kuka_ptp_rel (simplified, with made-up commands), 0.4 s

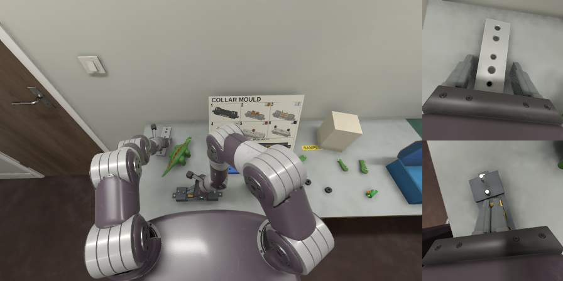R joints -32 47 57 80 135 39 -5, 316 87 55, 9 58 -81, 99 -15 0, 5. L joints 11 77 44 29 139 17 27, 647 260 19, 69 -6 -72, -9 -100 -1, 70. Torso joints 831. Base. Camera 15 -1 915, 57 -2 -82, -3 -100 0

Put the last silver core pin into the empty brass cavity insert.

R: PTP_REL {A1 0.00, A2 1.15, A3 -0.11, A4 -1.01, A5 -0.01, A6 0.01, A7 0.01}
R: GRIP(0.0)
L: PTP_REL {A1 -0.01, A2 0.17, A3 -0.25, A4 0.03, A5 -0.15, A6 -0.07, A7 0.16}
